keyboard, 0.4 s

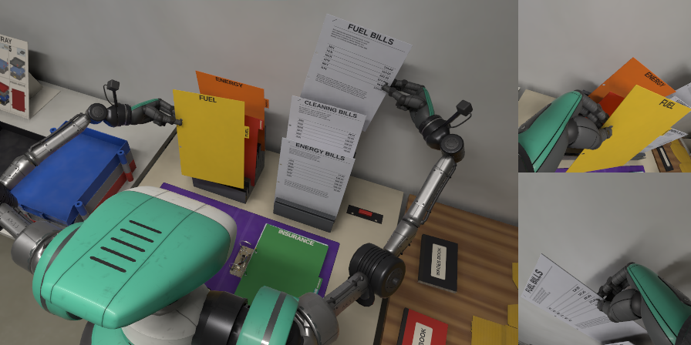R 342 644 800, -88 -7 47, 47 1 88, 0, tips 13 41 124, 22 52 126, 3 52 124, -10 42 56, -20 37 56. L -212 812 838, 91 30 -29, -24 -17 -95, 0, tips 14 -42 124, 21 -52 125, 3 -52 124, -10 -40 61, -20 -37 56. Base. Camera 1137, 2 78 62, 100 -2 0

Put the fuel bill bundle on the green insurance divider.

R> r84 s16 i7 j2 L> a1 f29 s48 k15 e3 j6
